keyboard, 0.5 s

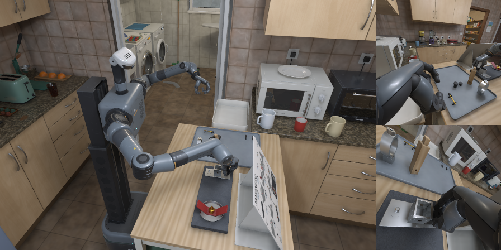R 201 949 957, -1 100 0, 60 1 80, 19, tips 15 29 123, 25 65 125, 6 65 123, -13 41 64. L 93 783 1502, -9 75 -65, -95 13 28, 12, tips 17 -26 108, 26 -66 109, 6 -44 74, -13 -40 66. Base. Camera 1005, 0 56 83, 100 0 0

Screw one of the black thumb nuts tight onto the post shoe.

R> a1 q17 z10 thumb 0 -11 1 index 0 8 1 middle 0 6 1 L> x1
